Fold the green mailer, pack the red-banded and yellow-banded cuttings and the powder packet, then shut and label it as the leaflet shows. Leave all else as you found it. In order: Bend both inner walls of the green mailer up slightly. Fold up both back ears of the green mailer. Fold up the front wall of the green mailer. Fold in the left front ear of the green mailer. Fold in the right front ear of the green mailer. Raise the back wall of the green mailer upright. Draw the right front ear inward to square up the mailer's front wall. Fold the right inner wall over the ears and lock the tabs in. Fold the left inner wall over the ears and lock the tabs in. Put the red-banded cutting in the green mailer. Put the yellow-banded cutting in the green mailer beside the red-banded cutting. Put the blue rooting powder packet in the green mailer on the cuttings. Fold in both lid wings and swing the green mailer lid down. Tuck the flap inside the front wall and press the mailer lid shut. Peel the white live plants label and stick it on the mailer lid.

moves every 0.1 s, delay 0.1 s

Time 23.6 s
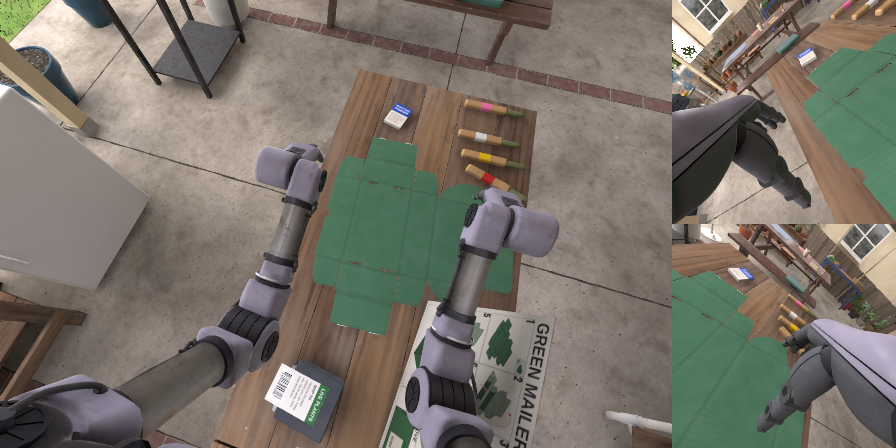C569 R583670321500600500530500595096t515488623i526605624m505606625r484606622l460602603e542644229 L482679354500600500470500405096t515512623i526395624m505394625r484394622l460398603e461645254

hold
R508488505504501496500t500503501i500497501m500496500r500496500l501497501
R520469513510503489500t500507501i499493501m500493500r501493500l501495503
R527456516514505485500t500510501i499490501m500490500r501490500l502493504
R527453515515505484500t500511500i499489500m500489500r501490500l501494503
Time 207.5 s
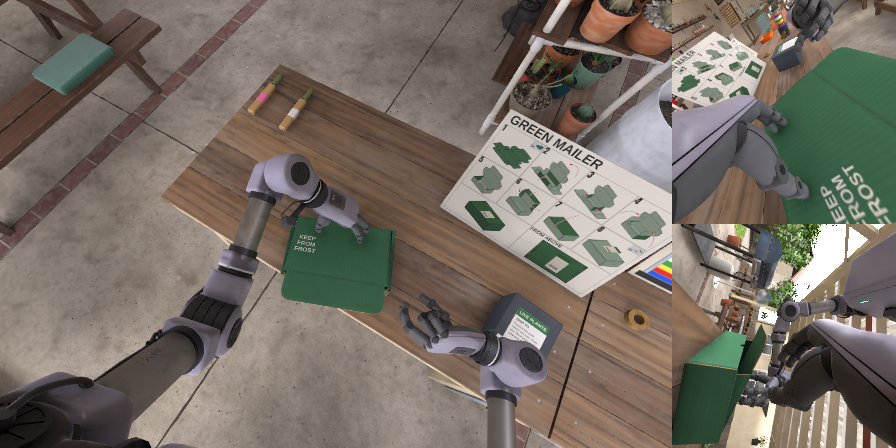C569 R541668271448519583417465456039t515520624i523574625m505574625r489540566l473538559e562649172 L502679315500600490402502517088t515505624i525402626m505402625r489460566l473462559e443646259

R499487508471497507500 L519496517497495501500
R499487508470496507500 L521501523499494502500t499500500
R499487508470496507500 L521504525500494502500t499501500i500499500
R499488508471496507500 L521505523500494502500i500498500
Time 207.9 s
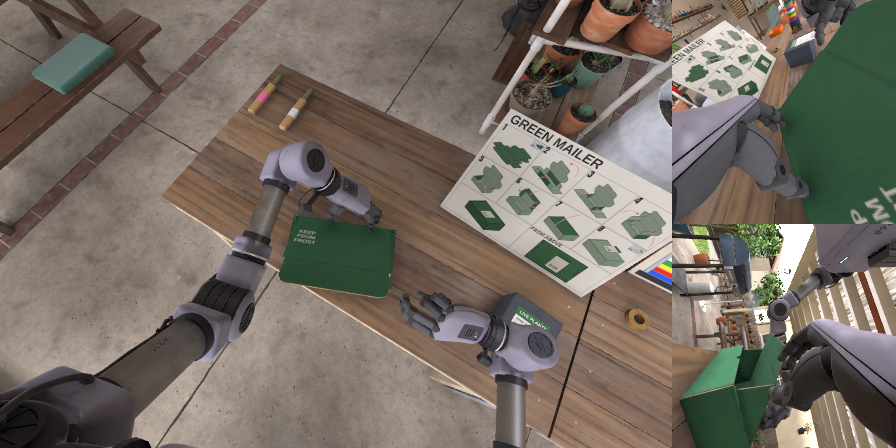C569 R540664273441547566424442472039t515520624i523574625m505574625r489540566l473538559e564649177 L510678323499599487401500510087t515504624i525404626m505401626r489460566l473462559e449642265

R499488508471497507500 L520515512
R499489509471497507500 L517524500500499500500
R499489508470496508500 L510519492
R499489509470496508500 L502506492
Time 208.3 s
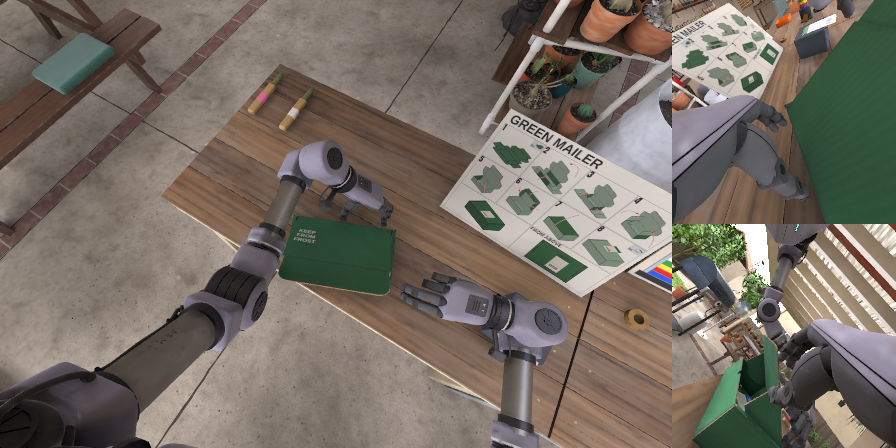C569 R539660276432563538431427498039t515520624i523574625m505574625r489540566l473538559e567650186 L518685326498599486400499506089t515505624i525402626m505401626r489460566l473462559e455638270

R498490509471496507500 L499500496
R499491508473497506500 L499500498
R499495505483498504500
hold
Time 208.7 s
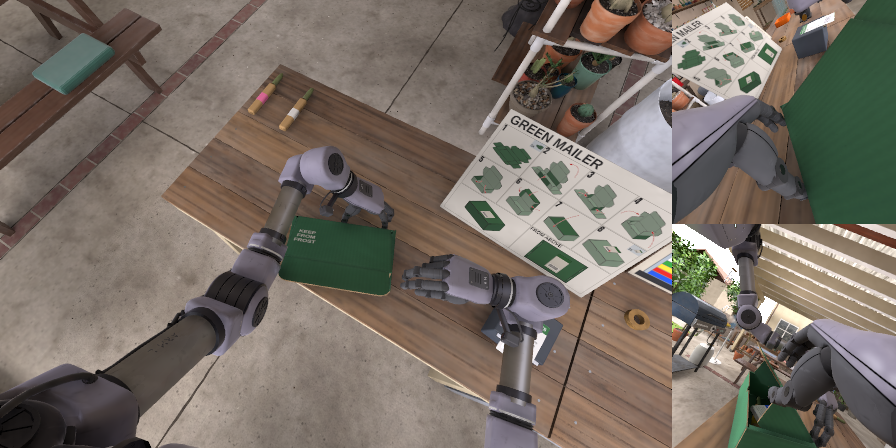C569 R539656278425565507438426525039t515520624i523574625m505574625r489540566l473538559e567650198 L518686325498599486400499506089t514505624i525402626m505401626r489460566l473462559e456640268

R500500499499500500500
Lt501500500
hold
R499501500501500500500
R494505498505500499500
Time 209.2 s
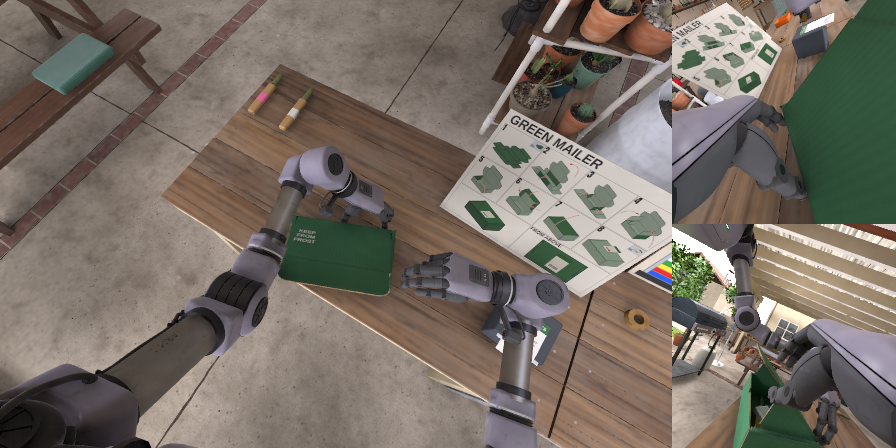C569 R539655278424565505438426527039t515520624i523574625m505574625r489540566l473538559e567649199 L518686325498599486400499506089t515505624i525402626m505401626r489460566l473462559e455640268

R486508497508500499500 L499500501500499500500
R476506499506499499500
R468502504
R465500506501500500500 L500500500
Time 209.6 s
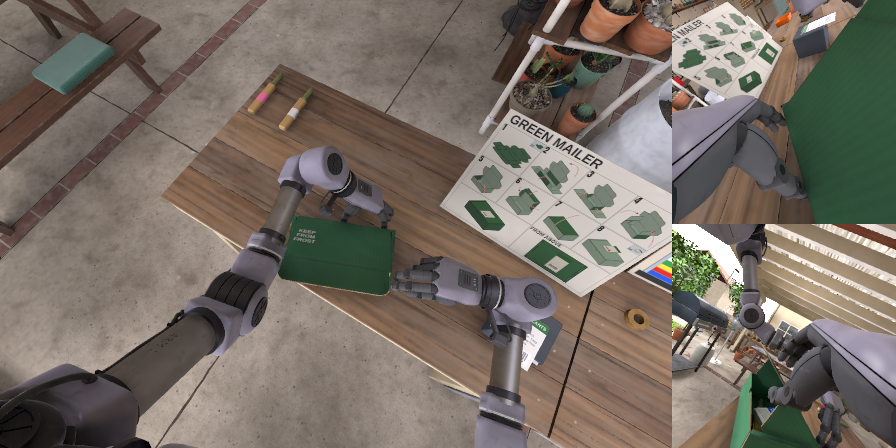C569 R533658278425566510437425520039t515520624i523574625m505574625r489540566l473538559e562651198 L517686325498599486400499505089t515505624i525402626m505401626r489460566l473462559e455640268

R468500505502500500500
R480501502509500499500
R494503499517499497500
R500504497521498496500
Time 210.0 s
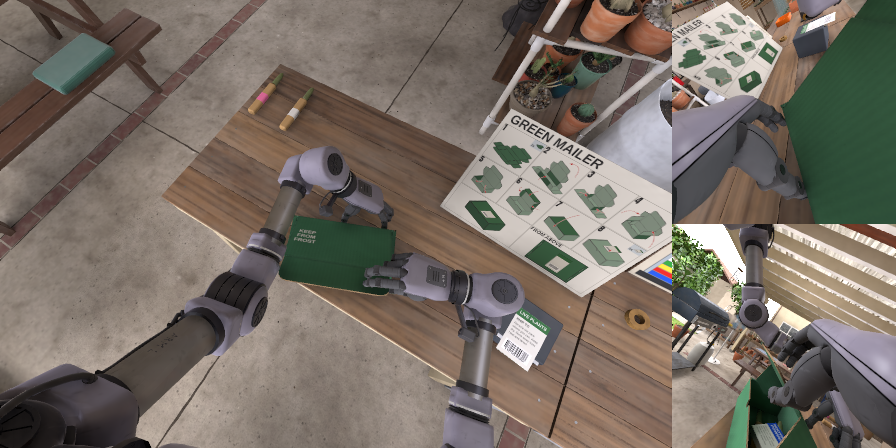C569 R520658280426565514436424515039t515520624i523574625m505574625r489540566l473538559e551652198 L517686325498599486400499505089t515505624i525402626m505401626r489460566l473462559e455640267

R500504498522498496500
R500504498522499496500
R500504498522499496500
R499504498522498496500i500499500
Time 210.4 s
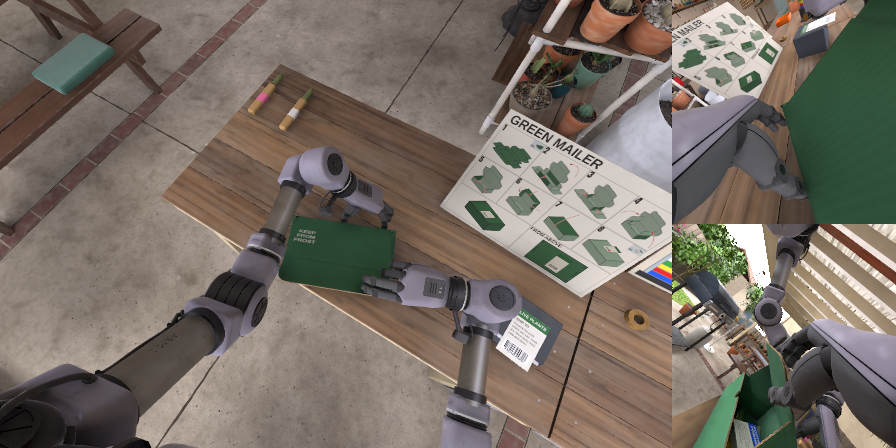C569 R520659280429562534432428489040t515520624i523575625m505574625r489540566l473538559e550653195 L517686325498599486400499505089t515505624i525402626m505401626r489460566l473462559e455640267

R499505498522498496500
R500507498522498495500i500498500
R499509498522498494500
R499510498523499493500
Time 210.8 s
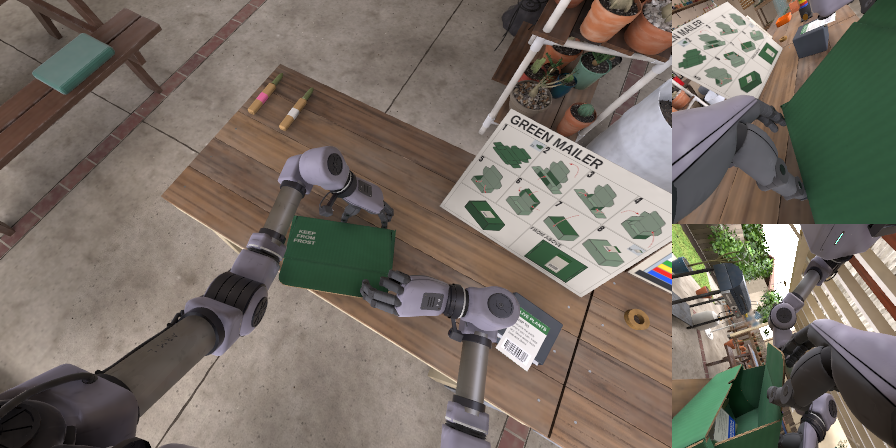C569 R520661279431552551428440465041t517519624i523576625m505574625r489540566l473538559e550653192 L517686325498599486400499505089t515505624i525402626m505401626r489460566l473462559e455640268

R499510498523499492500t496501500i500497500 Lt501499501
R499510499523498492500t496504500i500498500m500498500
R499509500522498492500t496508499i500495500m500496499r500501498l500500498
R499508501521499493500t496511498i499494499m500495499r500500497
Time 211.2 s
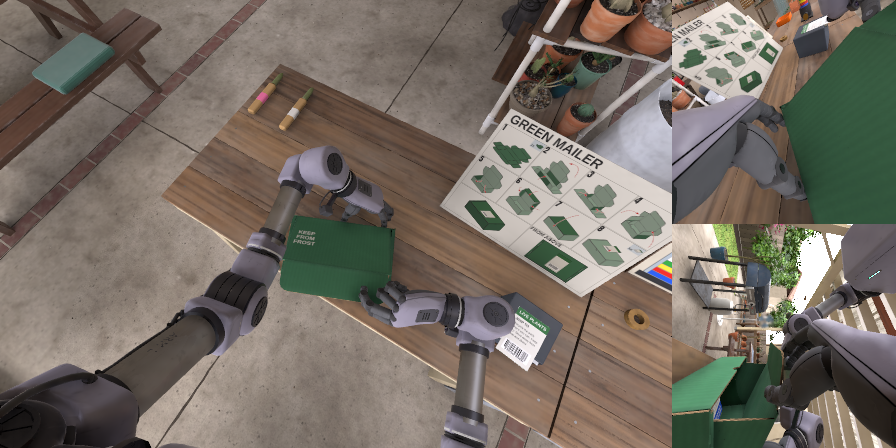C569 R520665278434538565425461446041t520519625i523577625m505574625r489540566l473538559e549653188 L517686325498599486400499505089t514506625i525402626m505401626r489460566l473462559e455640268

R500507503519500495500t496509498m500497499l500500497 Lt501495501i500502500m500503500r500500499
R500506504519500496500t495505499m500499500r500500497 Lt501489502i500504501m500505500r500500497l500500498
R500505504519500495500t495502500i499493500m500502501r500500497l500500498 Lt501485502i500506501m500507500
R500505504519501495500t495500500l500500498 Lt501489501r500500497l500500497
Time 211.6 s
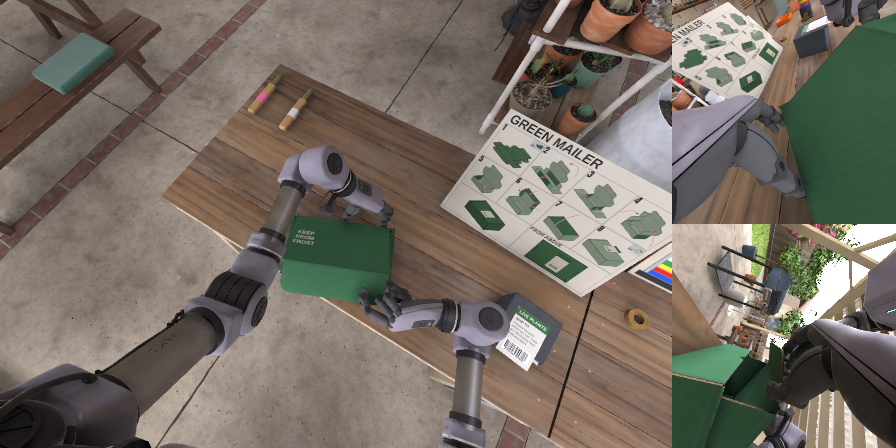C569 R520667279435521573424483438035t521524624i523579626m505569624r489540562l473538556e548653187 L517685325498599486400499505084t514502625i525403626m505404626r489460565l473462559e455640268

R500505504518501495500t495500500i499494499m500502500r500501499l500501498 Lt501497500i500503500m500501500r500500497
R501502507517501495500t495499500m500502500l500501500 Lt501503499i500501500m500498500l500500498
R501499510515501495500r500501501 Lt501506499i500499500m500497500r500500497l500500498
R501498511515501495500m500499500r500500502l500500502 Lt501507499m500497500r500499498
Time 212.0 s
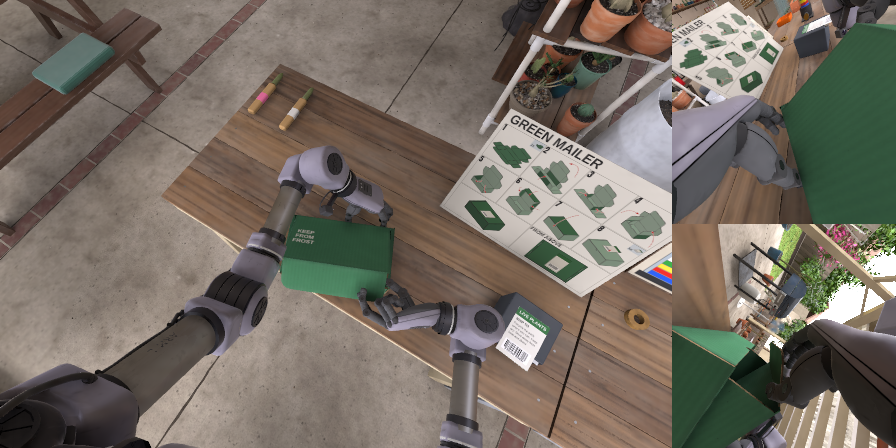C569 R520668280436504577423503436038t520523624i523579625m505572625r489541560l473538554e548653186 L517685325498599487400499505072t514493626i525405626m505407626r489460561l473462556e455640268

R501498509512501496500t496501500 Lt501506499i500499500m500497500l500499499
R501496504498501499500t497503500i499493500 Lt501505500i500499500r500499501l500499500
R500493499482501502500 Lt501504500r500500502l500499501
R500491497475500504500t497502500r500500499l500500499 Lt501504500i500499500m500499500r500500503l500500502
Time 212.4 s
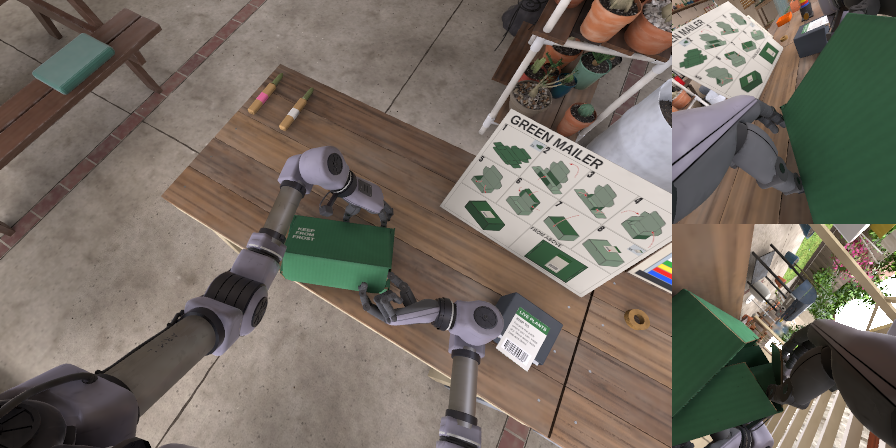C569 R520667283437497577423513437038t518522624i523579625m505571625r489541562l473538556e548653188 L517686325498599486400499505081t514499625i525404626m505404626r488459559l473462554e455640268

R500491497473500505500t497501499i500495499 Lr500500503
R500491498473500505500t497500499r500500501l500499500 Lt501499500m500501500
R500492499473500504500m500501500l500500501 Lt501495500i500502500m500502500r500500499
R500492499474500503500t498500500i500497500 Lt501493500i500503500m500503500r500500497l500500498
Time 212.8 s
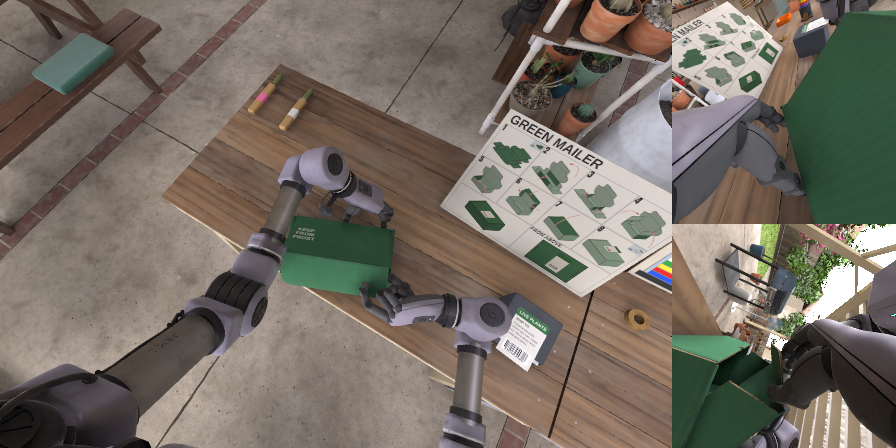C569 R520664282436523573423482438037t517522624i523576625m505571625r489541561l473538556e549653189 L517686325498599486400499505084t514502625i525403626m505403626r489459563l473462556e455640267

R500492499474500504500r500500501l500500501 Lt501495500
R500493499473500504500l500500501 Lt501500500i500501500m500501500r500500497
R501493500475500504500r500500501 Lt500504500i500498500m500499500r500499498l500499498
R510496498484500502500l500500501 Lt500505500m500498500r500499500l500499500
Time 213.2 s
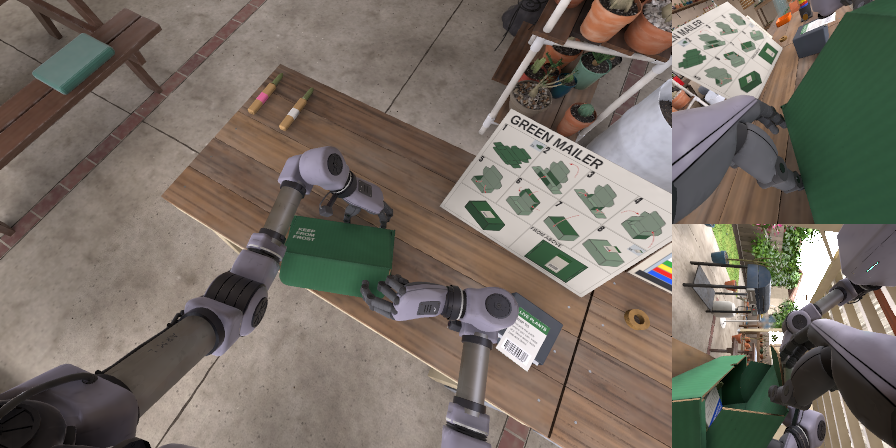C569 R520662281434547559425455451037t515521624i523574625m505572625r489541563l473538557e550653193 L517686325498599486400499505075t515496625i525406626m505406626r488459560l473462554e455640267

R519498497492500501500t500499500m500502500 Li500498500r500500502l500500501
R524500496t500498500r500499502l500499502 Lt500503500m500498500r500501503l500501502
R522500497498500500500 Lt501505499i500498500m500497500r500501506l500501505
R513500498 Lt501505499
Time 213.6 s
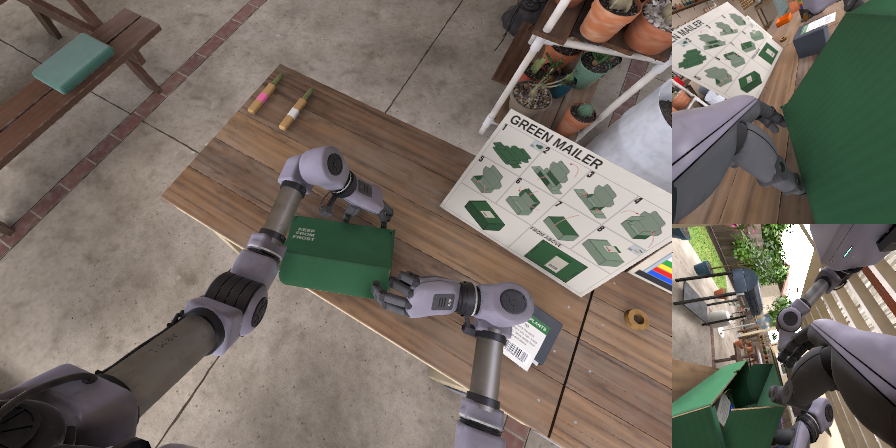C569 R527661279433554551426446459038t515521624i523574625m505573625r489541564l473538558e556652194 L517686325498599486400499505083t514501625i525404626m505404626r488459560l473461555e455640267

Rr500500501 Lr500501504
Lt501503499
Li500500499
R500500500502499500500t500498500i500502500m500502500
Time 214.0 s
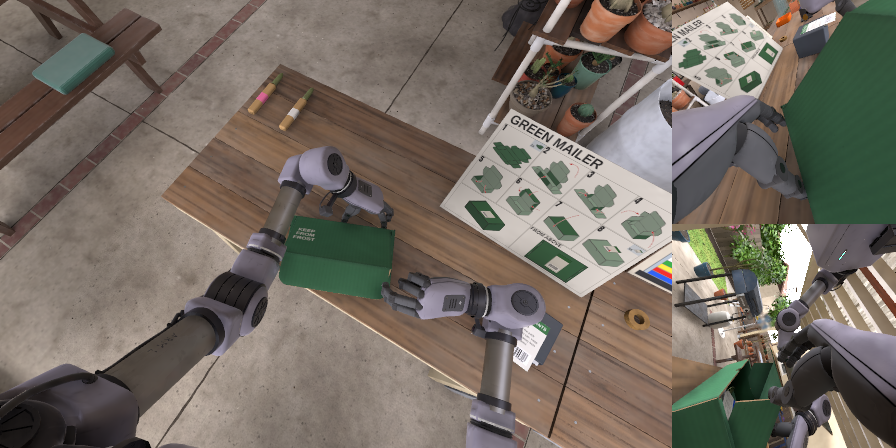C569 R530661279433555550426446460039t515520624i523574625m505574625r489540566l473537559e559651194 L517686325498599486400499505089t515505625i525402626m505401626r489460566l473462559e455640267

R500499503508497500500t500494500i501506500m500506500
R500498505514495500500t500491500i501509500m500509500
R499498506517494500500t500489500i501511500m500511500 L499500500t501500500
R499498507518494500500t500491500i501509500m500509500
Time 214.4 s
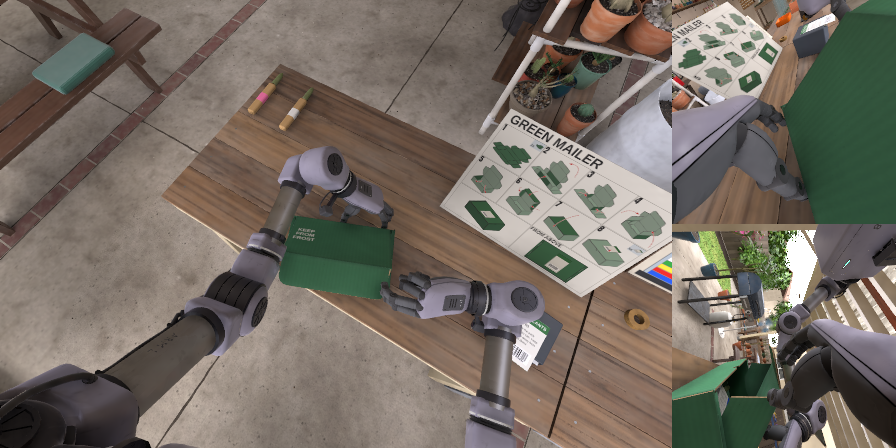C569 R530660280431549553428451451049t515515624i523579625m505579625r489540566l473537559e559651196 L517686325498599486400499505090t515506624i525402625m505401626r489460566l473462559e455640267

R499498508518494500500t500494500 Lt501499500
R500498507518494500500
R500498506517494500500 L499500500
R498498506516494499500i500499500m500499500 L499500500500501500500
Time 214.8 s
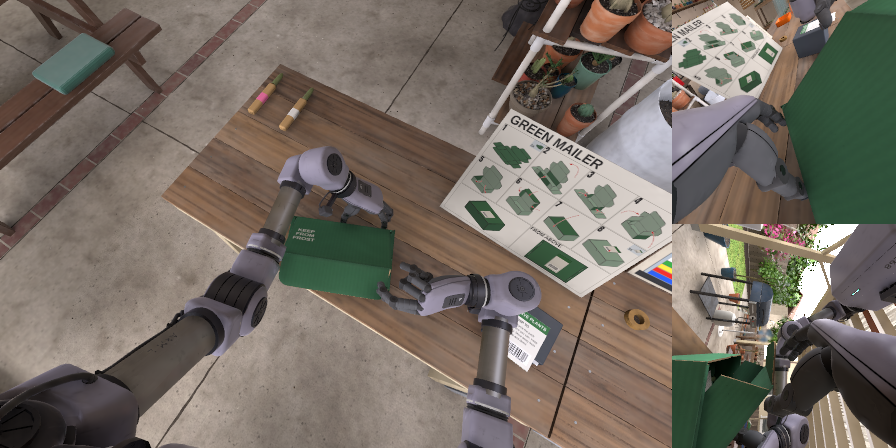C569 R530659283425533558434467433066t515506624i524587625m505588625r489540566l473537559e559651201 L517686325498599486400499505089t515505624i525402625m505401626r489460566l473462559e455640267

R490499506511497499500
R482501504505499500500
R478502502502500500500t500501500 Lt499500500
R480503502502501499500t500502500i500499500m500499500
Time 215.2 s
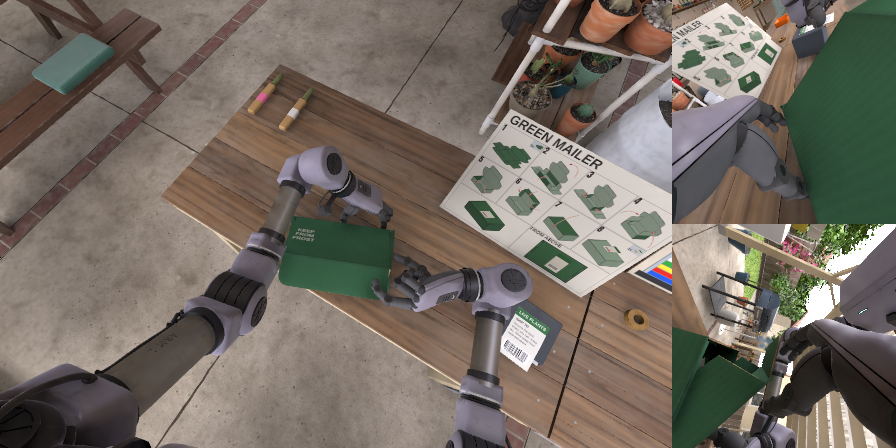C569 R525658286422523558437479425066t515506624i524587625m505587625r489540566l473537559e556651204 L517686325498599486400499506089t516505624i525402625m505401626r489460566l473462559e455640268

R488507499505502497500t500506500i500497500m500498500r500500499
R495511494509502496500t500502500i500499500m500499500r500501500
R499514492510501495500r500500501
R499514493510501494500r500500501
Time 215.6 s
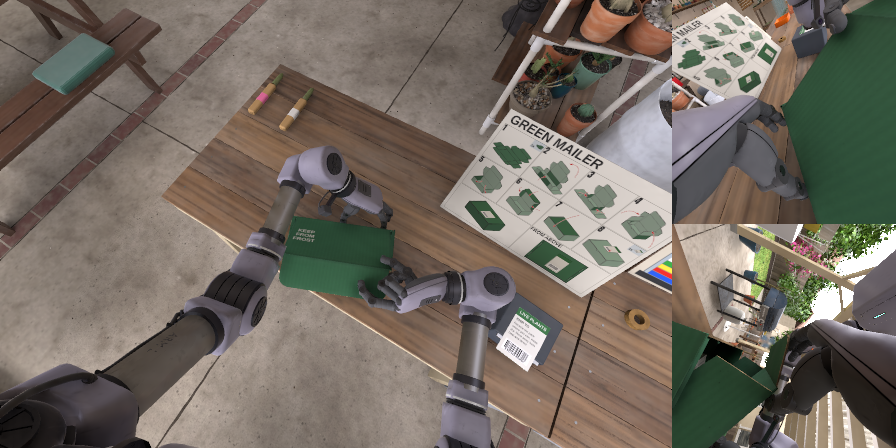C569 R520661285424521562435488425061t515510624i524585625m505586625r489540566l473537559e551652201 L517686325498599486400499506089t515505624i525402625m505401626r489460566l473462559e455640268

R499514494512501494500 L500500500
R499513495513501494500
R499513496513502494500
R499512497513502494500
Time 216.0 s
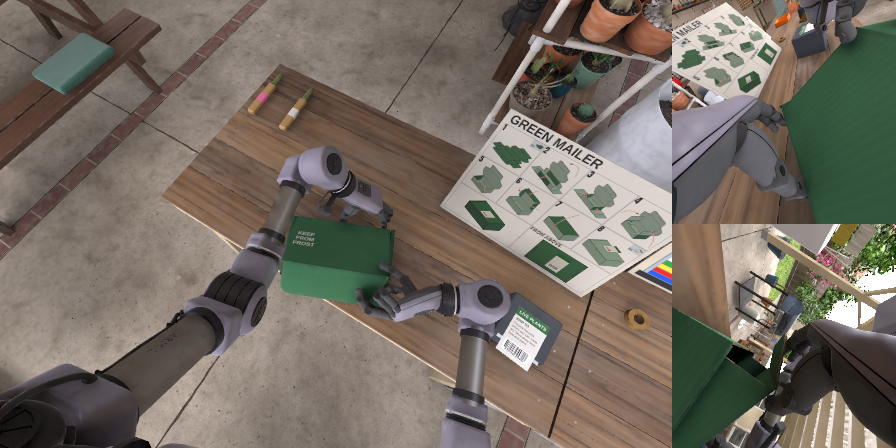C569 R519667283427516566434507425062t515509624i524586625m505586625r489540567l473537559e550653195 L517686325498599486400499506089t515505624i525402625m505401626r489460566l473462559e455640268

R499513497514501494500
R499513498513501494500i500497500m500499500
R499512499512502493500
R499510500513504493500
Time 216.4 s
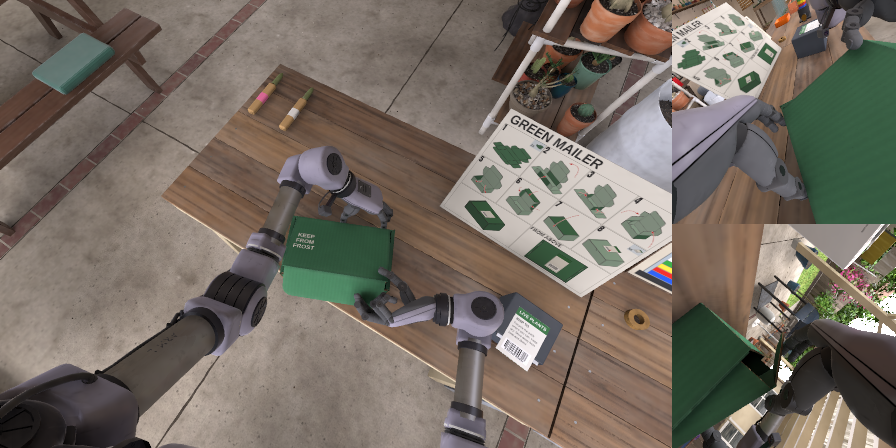C569 R519672281429508570434527430063t515509624i524587625m505586625r489540567l473537559e549653190 L517686325498599486400499506089t515505624i525402625m505401626r489460566l473462559e455640268

R499509500513504493500i500496500
R499509501512504494500t500501500 Li500500501
R500508503514504495500 Lt501500501
R500505504515504496500m500499500
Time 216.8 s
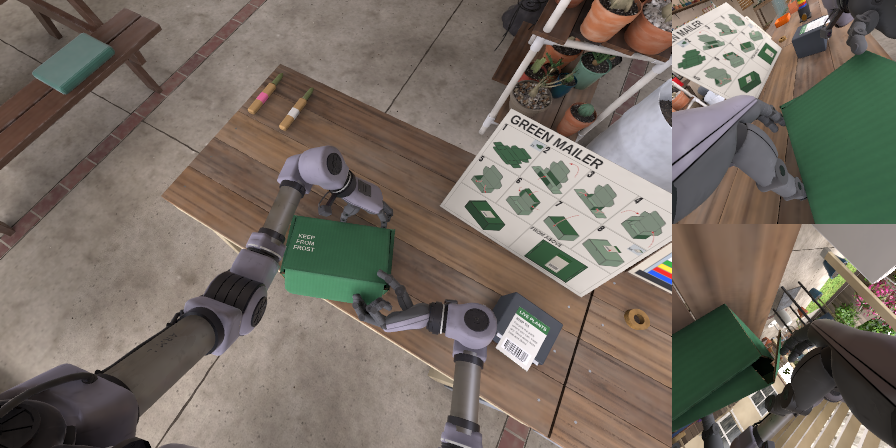C569 R519676281433501575434546440062t515509624i524587625m505585625r489540567l473537559e548653185 L517686325498599486400499506089t514505624i525402625m505401626r489460566l473462559e455640268

R501495506508504498500t500504500i500497500m500498500r500500499
R501485509501503500500t501508500i500495500m500496500r500500497l500501498 Lt502500500
R501481511497501502500t501512499i499492500m500495499l500500497
R501480512495500503500t500499500i500497500m500499500r500500501l500500501 Li500500499
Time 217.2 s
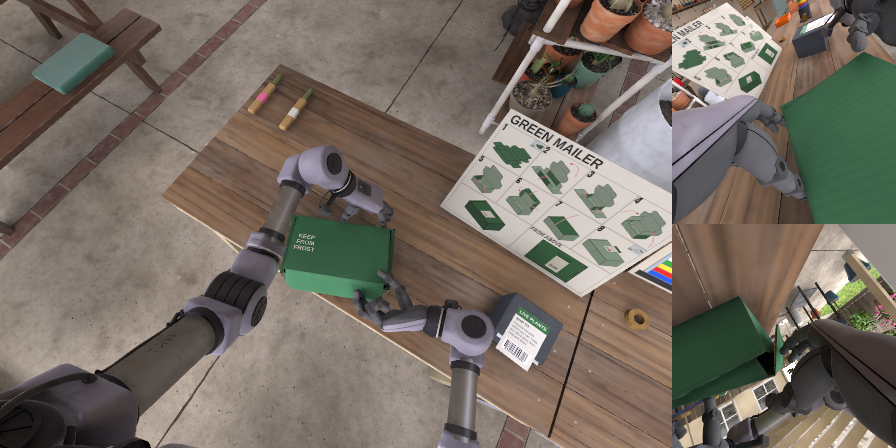C569 R519674283437495577433555449058t515512624i524588625m505583625r489540566l473537559e546652182 L517685325498599487400499506088t514505625i525402626m505401626r489460566l473462559e455640268

R502479513493500504500t500496500r500500502l500500502
R502481514494501504500t499495501i499493501m500500501 Lt503500499
R501490510503502504500i499493500
R500500505513503503500t500501500i500497500
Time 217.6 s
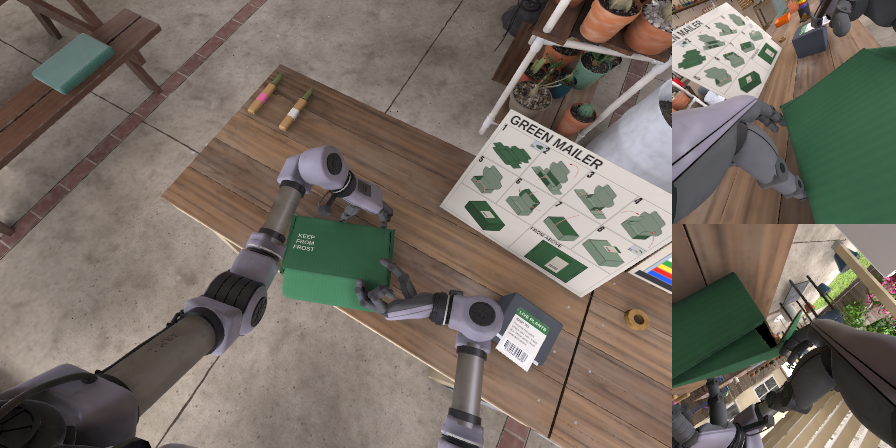C569 R520666288437498577431547445055t515513624i524584625m505582625r489540566l473538560e548653188 L517686325498599486400499506088t515505625i525402625m505401626r489460566l473462559e455640268

R499512497516504501500i500498500m500499500
R498519492515505499500t500505499i500499500m500498499r500500499l500500499
R499514493509504499500t500501500i500499500m500499500r500499500l500500499
Rr500499500l500499500 Lt501500501
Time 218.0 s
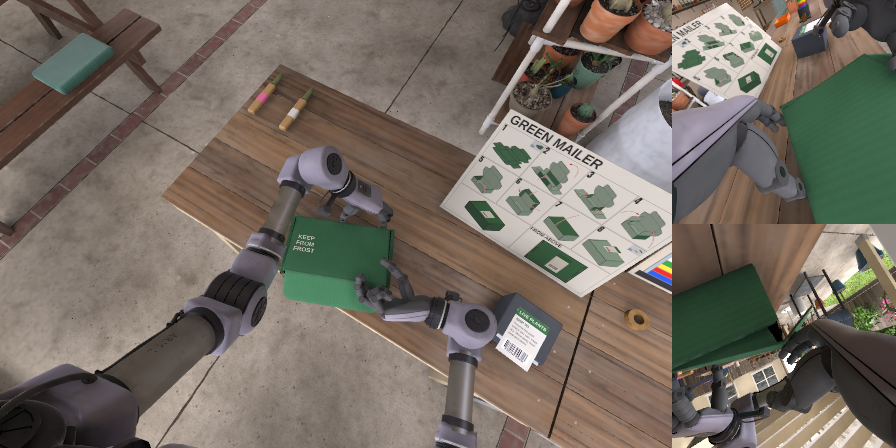C569 R520669288441481579427555458050t515515624i523579625m505580625r489540566l473538560e545653184 L517686325498599486400499506089t515505624i525402625m505401626r489460566l473462559e455640268

R500501501i500502500r500500501l500500501
Rt500499500 Lt501499501
R500501500499499500500t500498500i500503500m500501500r500501500
R499501497494498501500i500504500m500502500
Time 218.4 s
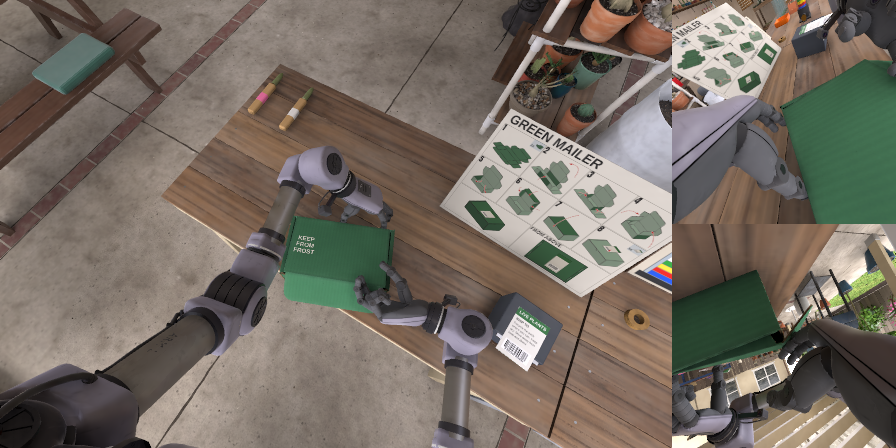C569 R520671287442480579427556461049t515515624i523579625m505579625r489540566l473537560e544653183 L517686325498599486400499506089t515505624i525402625m505401626r489460566l473462559e455640268

R499502493487497502500t500498500
R499503490484497503500i500503500
R500503491483497504500i500502500
R500503491483497504500 Lt500499500
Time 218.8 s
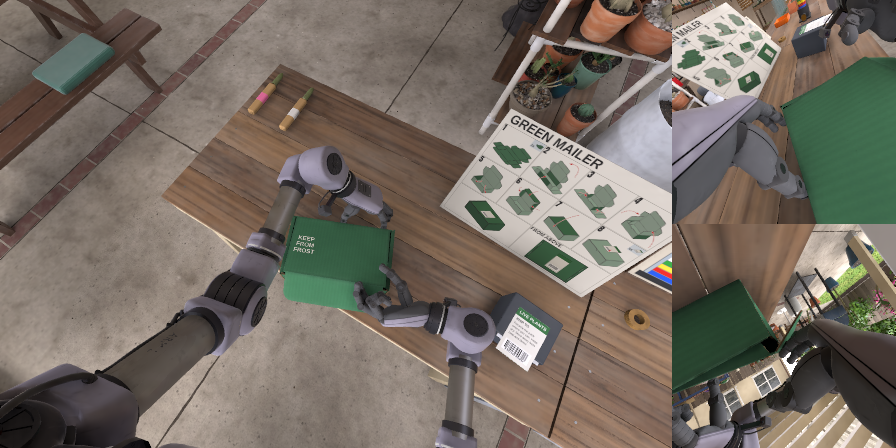C569 R519672285440491579427547450054t515513624i524582625m505581625r489540566l473538560e546653183 L517686325498599486400499506088t516505625i525402625m505401626r489460566l473462559e455640268

R499504492485496502500t500498500i500502500m500502500
R499510493495497498500i500501500
R499516494504498495500
R499515496509499494500t500498500m500501500 Lt500501500
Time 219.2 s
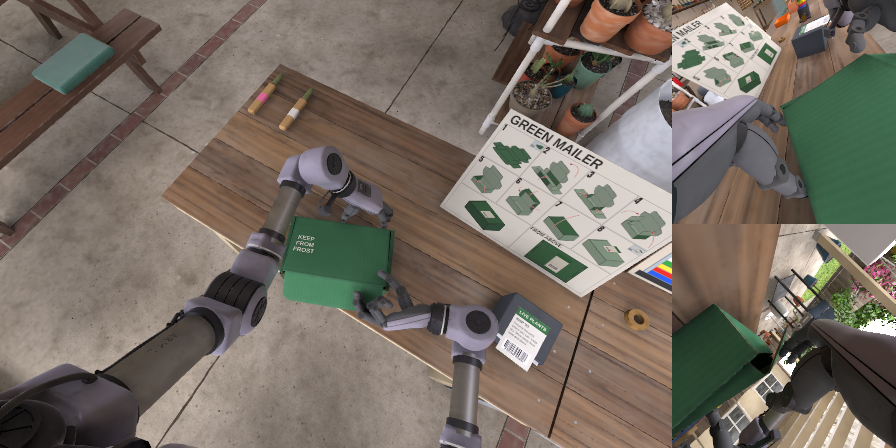C569 R519675281436504577429535439057t515511624i524583625m505583625r489540566l473538560e547653184 L517686325498599486400499506088t515504625i525402625m505401626r489460566l473462559e455640268

R500509499510499496500i500501500m500501500
R500506501510500497500 Lt500501500
R500505501510500497500i500501500m500501500
R500504502510501496500
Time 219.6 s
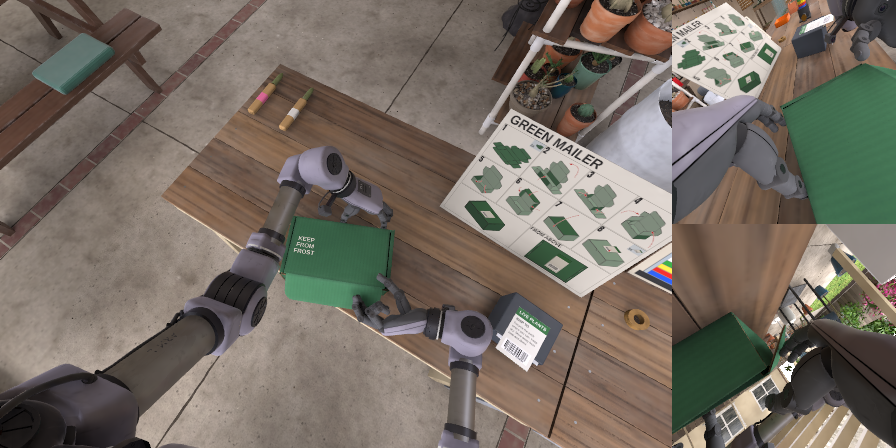C569 R519679280435497576432547444059t515510624i524584625m505584625r489540566l473538560e547652182 L517686325498599486400499506088t515505625i525402625m505401626r489460566l473462559e455640268

R500502504511501496500
R500500504509501496500
R501497504506502497500
R501495505504502499500i500499501 Li500500501
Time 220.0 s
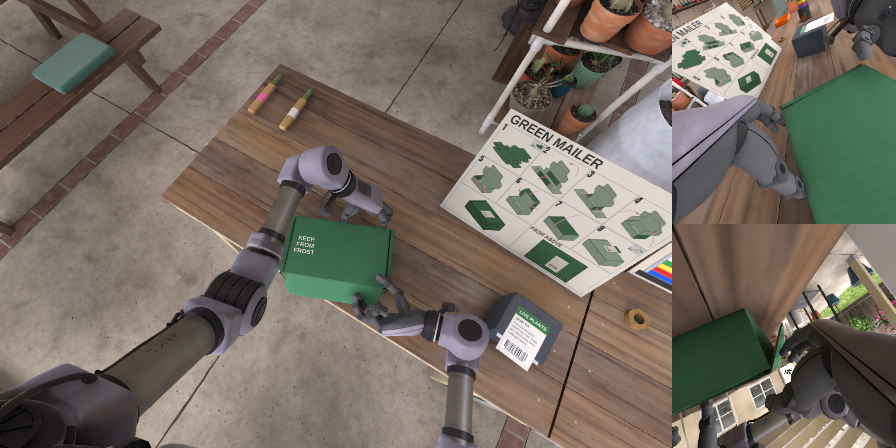C569 R519680281435490576434558452060t515510624i524585625m505584625r489540566l473538560e546652181 L517686325498599486400499506088t514505625i525402625m505401626r489460566l473462559e455640268

R500492505t500501500i500497500m500499500
R500488507498501501500t501504500i500497500m500498500l500500499
R501486507495502502500t501509500i500495500m500496500r500500498l500500498
R501490505t501500500i500497500m500500499r500499500l500500499 Lt502500500
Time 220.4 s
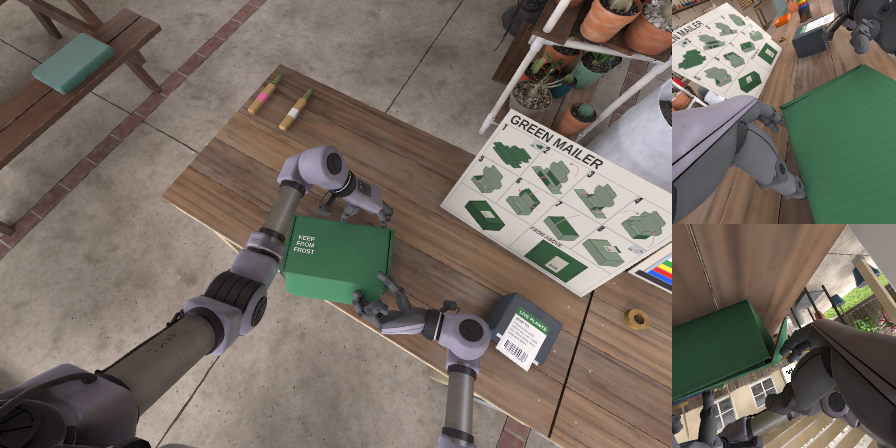C569 R519677282436489576434559454059t515511624i524586625m505583625r489540566l473538560e546652181 L517686325498599487400499506088t514505625i525402626m505401626r489460566l473462559e455640268

R500496501t500497500m500501500
Ri500499500r500500501l500500501 Li500500499
hold
hold
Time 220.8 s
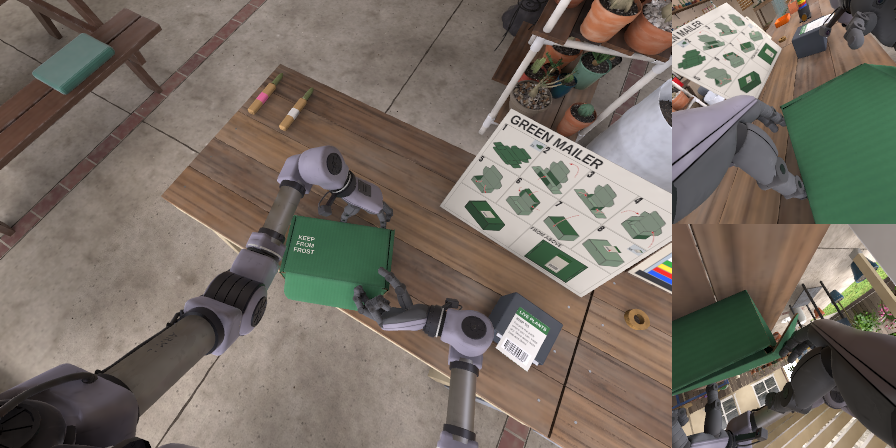C569 R519674283438490578433557453057t515511624i524583625m505583625r489539566l473538559e546652182 L517686325498599486400499506088t515505624i525402626m505401626r489460566l473462559e455640268

hold
hold
R501500496491503506500t500503500i500497500m500497500 Lt502501499
R501500491483507512500t500505500i500498500m500498500 Li500499500
R502500489480508514500t500511499i500496500m500495499r500500497l500500498
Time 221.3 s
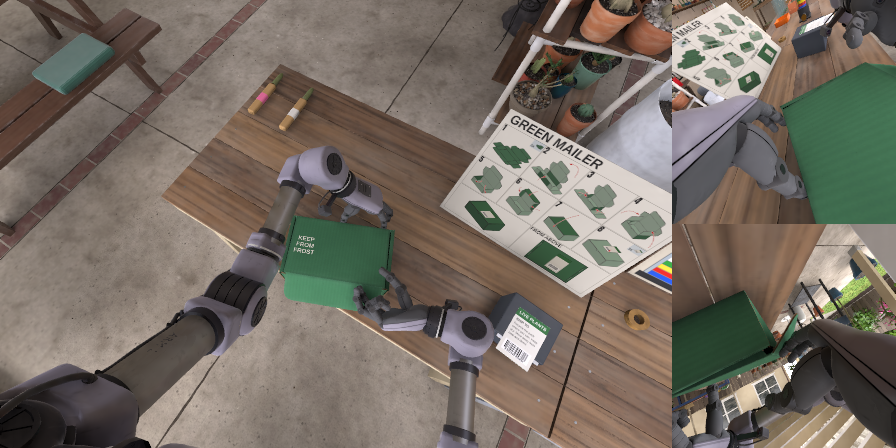C569 R520674283439492579430552451057t515511624i524582625m505583625r489540566l473538560e546652181 L517686325498599486400499506088t515505624i525402625m505401626r489460566l473462559e455640268

R502500490480508514500t501515498i499493499m500493498 Li500500501
R502499491480508513500t500498500i500499500m500499500r500500501l500500501 Li500501500
R502499490480508513500i500502500m500502501r500500502l500500501 Lt500500501i500501500
R502501490480506511500
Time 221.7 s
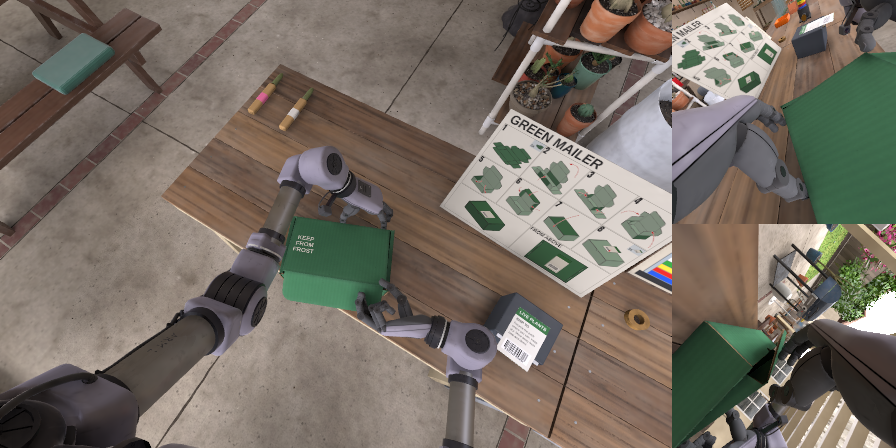C569 R521675279450507586416520450039t516523623i523576625m505577624r489540564l473538558e545651176 L517686325498599486400499506089t516505624i525401626m505401626r489460566l473462559e455640268

R501504491480504508500
R501505491480503506500
R501505492480502506500 Lt499499500
R502504493480502507500
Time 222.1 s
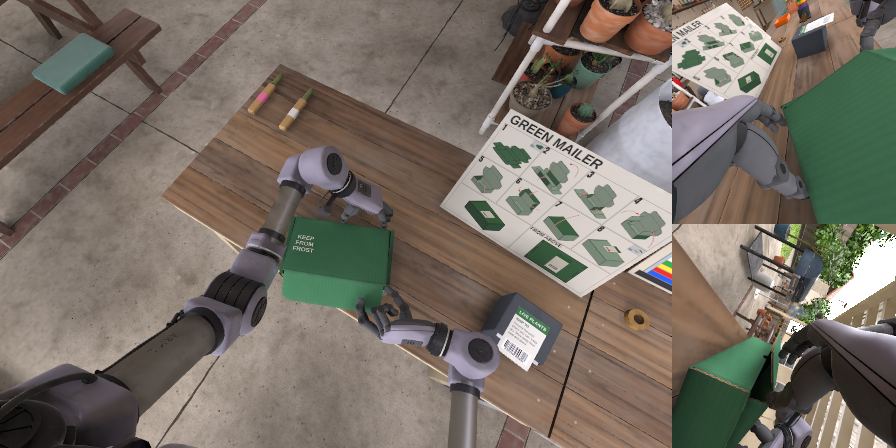C569 R522677275455527585411494454052t515513624i523580625m505580625r489540566l473538559e546651172 L517686325498599486400499506089t516506624i525402625m505401626r489460566l473462559e455640268

R502505493480502506500t500499500i500501500m500501500
R501511497483501505500
R500517502486499504500
R500520504488498504500
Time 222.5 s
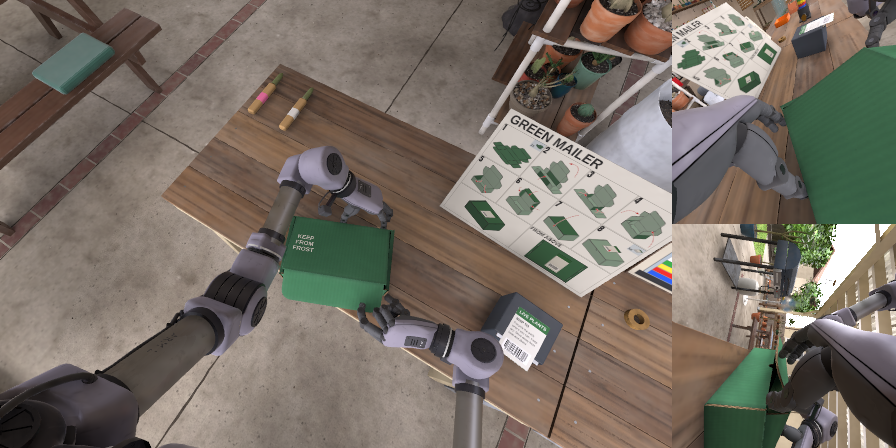C569 R522680272453546575412474461053t515512624i524581625m505581625r489540566l473538559e547651173 L517686325498599486400499506088t515505624i525402625m505401626r489460566l473462559e455640268

R498520504489498504500t500501500
R487513504493499503500
R477503505t500502500m500498500
R483496501504501499500t500505500m500495500
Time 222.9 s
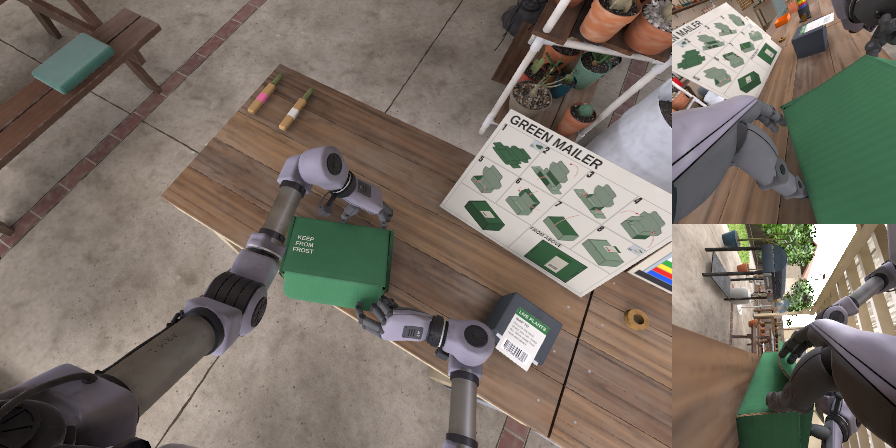C569 R520688273449554566414463464053t515513624i524581625m505581625r489540566l473538559e546652180 L517686325498599486400499506088t515505624i525402625m505401626r489460566l473462559e455640268

R495491498509503499500t500505500m500495500
R502488496511504499500t500505500m500496500
R502487497511504500500i500497500m500499500
R502484500507500502500t500507499i500494500m500497499r500500498l500500499
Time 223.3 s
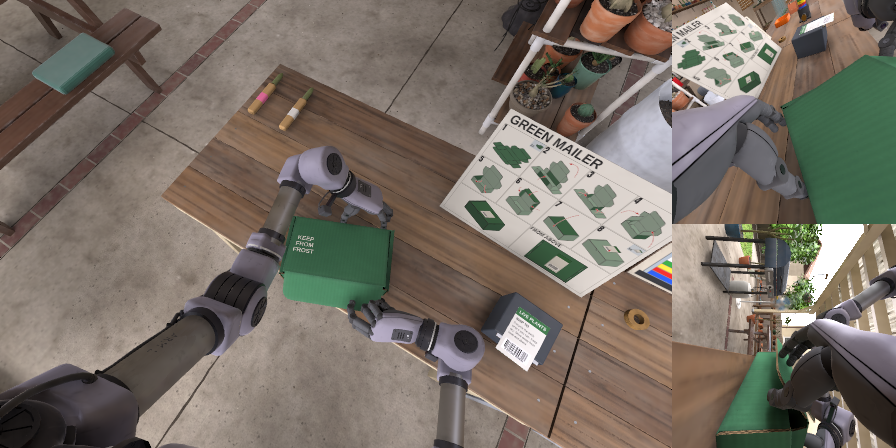C569 R516685273452548573413468463046t515517624i524581625m505576625r489540566l473538559e542651176 L517686325498599486400499506088t515505624i525402625m505401626r489460566l473462559e455640268

R504482502502496504500t500506499r500500497l500500497
R505479504501495504500t500507499i500494500m500496499
R504481503500495504500t500506499i499493499m500496499r500500497
R503488502t500507499i499492499m500496499r500500497l500500498
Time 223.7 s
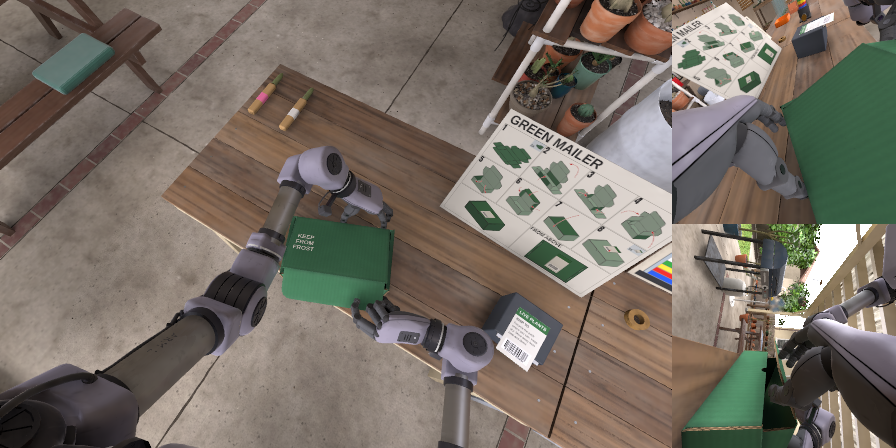C569 R517677273447541575415466459038t516522624i523579625m505573624r489540563l473538557e543652176 L517686325498599486400499506088t515505624i525402625m505401626r489460566l473462559e455640268

R502496501500499501500t499508499i499492499m500496500l500500498
R500500500t499508499i499492499m500496500r500500497l500500498
Rt499509499i499491499m500496500l500501498
Rt498509498i499491499m500496499r500501497l500501498
